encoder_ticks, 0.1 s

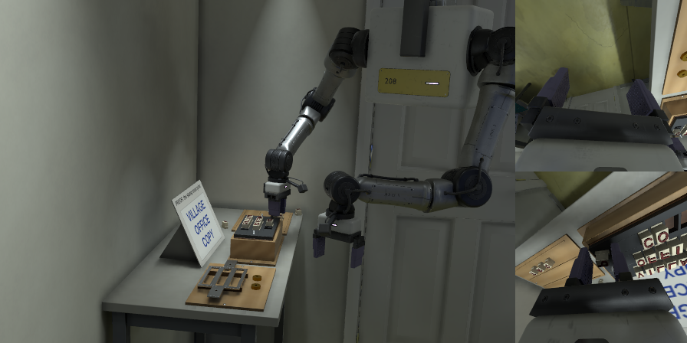R joints -53 38 9 116 34 -63 -90, 101 -438 104, 0 0 -100, 98 18 0, 32. L joints 21 -1 -42 79 14 -96 41, 449 -2 138, 0 0 -100, 0 -100 0, 94. Torso joints 598. Base. Camera 1644 666 612, -78 -60 -19, -62 79 3
1442,2482,2152,3365,2432,1332,1023,32,2292,2040,1572,2951,2204,956,2519,94,598,0,0,2048

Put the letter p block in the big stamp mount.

1446,2481,2148,3358,2430,1336,1022,32,2292,2040,1572,2951,2204,956,2519,94,598,0,0,2048
